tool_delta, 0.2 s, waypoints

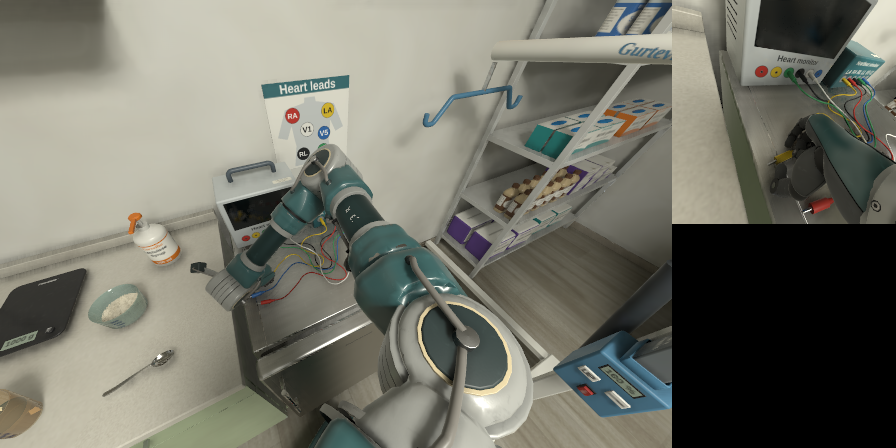R -252 620 366, -24 97 8, 34 0 94, 16, tips 17 25 106, 17 68 108, 6 44 74, -10 40 66, -21 39 60. Base. Head -53 44. Camera 1471, 0 70 71, 100 0 0

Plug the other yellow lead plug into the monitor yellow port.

R498499503500500500496t500501500i501495500m500500500r500500500l500500500 B500500500
